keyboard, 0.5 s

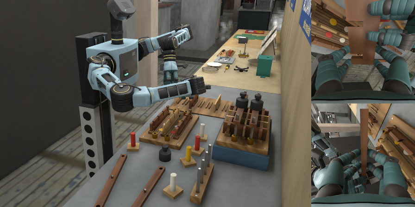R 147 460 1255, -10 40 91, 4 92 -39, 11, tips 19 -12 131, 19 15 131, -19 15 131, -19 -11 131. L 78 462 1267, 5 92 -39, 12 -39 -91, 50, tips 19 32 130, 19 -34 131, -19 -35 130, -19 31 131. Base. Camera 693, 0 39 92, 100 0 0

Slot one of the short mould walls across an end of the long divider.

R> x11 thumb 0 24 -14 index 0 -35 -22 middle 0 -35 -22 ring 0 35 -23 L> z12 thumb 0 25 4 index 0 -37 8 middle 0 -36 7 ring 0 34 8
